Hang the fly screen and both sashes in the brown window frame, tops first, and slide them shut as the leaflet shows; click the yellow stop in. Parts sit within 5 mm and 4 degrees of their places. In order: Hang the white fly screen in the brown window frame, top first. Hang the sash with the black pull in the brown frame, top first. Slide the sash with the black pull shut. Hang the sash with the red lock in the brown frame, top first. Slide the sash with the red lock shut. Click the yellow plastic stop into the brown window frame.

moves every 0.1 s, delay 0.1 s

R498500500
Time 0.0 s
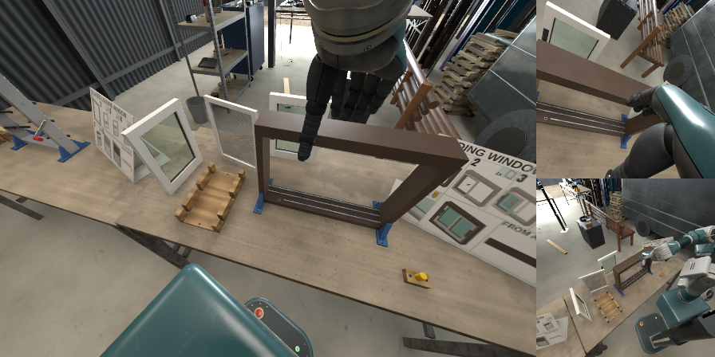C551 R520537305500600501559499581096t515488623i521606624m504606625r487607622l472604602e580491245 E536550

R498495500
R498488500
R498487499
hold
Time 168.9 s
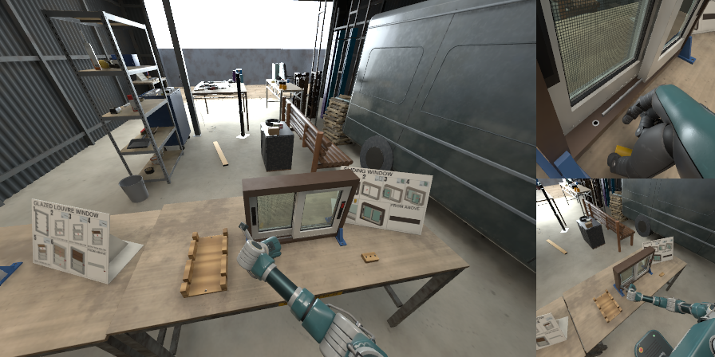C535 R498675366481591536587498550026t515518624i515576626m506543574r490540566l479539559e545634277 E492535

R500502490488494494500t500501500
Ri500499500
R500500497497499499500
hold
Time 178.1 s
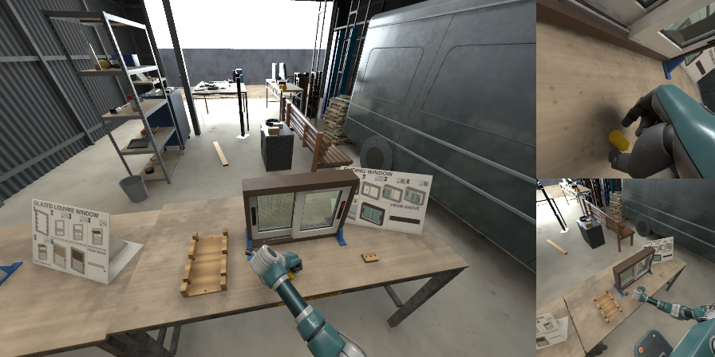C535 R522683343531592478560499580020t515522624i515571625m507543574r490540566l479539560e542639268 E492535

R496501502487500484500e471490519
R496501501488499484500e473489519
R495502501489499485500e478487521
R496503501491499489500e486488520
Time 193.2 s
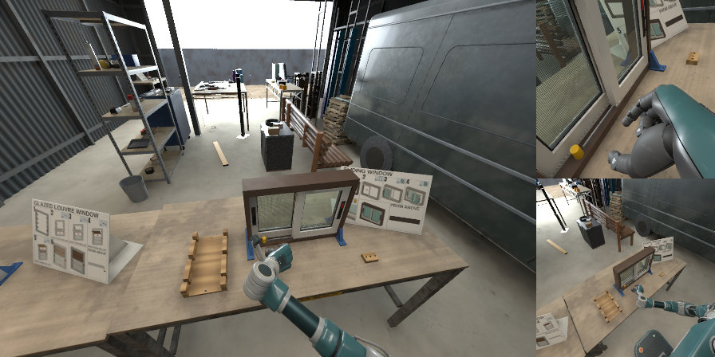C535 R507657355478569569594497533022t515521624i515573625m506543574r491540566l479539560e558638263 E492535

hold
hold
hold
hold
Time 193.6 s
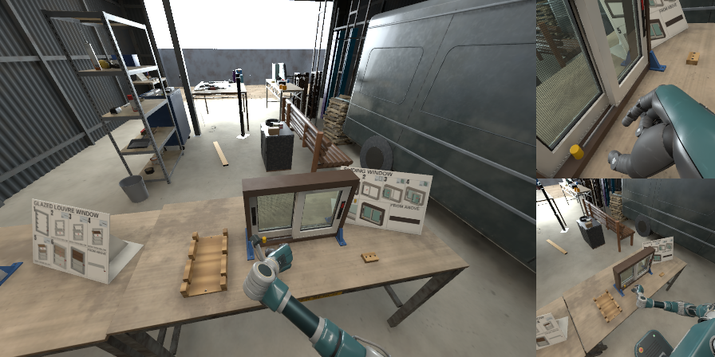C535 R507657355478569569594497533022t515521624i515573625m506543574r491540566l479539560e558638263 E492535

done
